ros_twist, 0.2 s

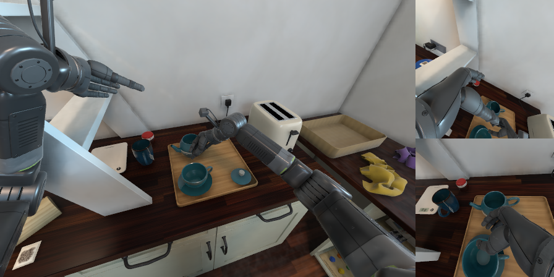R 554 23 113, -28 62 -73, 95 10 -28, 36, tips 15 20 124, 20 71 125, 4 71 125, -13 70 122, -28 85 110. L 494 173 421, 59 -60 -55, -67 -74 9, 96, tips 15 12 123, 21 -106 124, 4 -106 125, -13 -107 122, -28 -104 102. Base. Head -4 38. Camera 80 -5 561, 78 -6 -62, -7 -100 0

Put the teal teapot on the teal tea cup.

right_twist: {linear: {x: 0.186, y: 0.013, z: 0.029}, angular: {x: 0.04, y: -0.68, z: -0.07}}
right_gripper: {position: 0.036}
right_thumb: {thumb_x: 0.000, thumb_y: 0.000, thumb_z: 0.000}
right_index: {index_x: 0.000, index_y: 0.000, index_z: 0.000}
right_middle: {middle_x: 0.000, middle_y: 0.000, middle_z: 0.000}
right_ring: {ring_x: 0.000, ring_y: 0.008, ring_z: -0.003}
right_little: {little_x: -0.001, little_y: -0.009, little_z: 0.000}
left_twist: {linear: {x: 0.000, y: 0.000, z: 0.000}, angular: {x: 0.00, y: 0.00, z: 0.00}}
left_gripper: {position: 0.096}
left_thumb: {thumb_x: 0.000, thumb_y: 0.000, thumb_z: 0.000}
left_index: {index_x: 0.000, index_y: 0.000, index_z: 0.000}
left_middle: {middle_x: 0.000, middle_y: 0.000, middle_z: 0.000}
left_ring: {ring_x: 0.000, ring_y: 0.000, ring_z: 0.000}
left_little: {little_x: 0.000, little_y: 0.000, little_z: 0.000}
cmd_vel: {linear: {x: 0.000, y: 0.000}, angular: {z: 0.00}}
head: {pan: 0.00, tilt: 0.00}
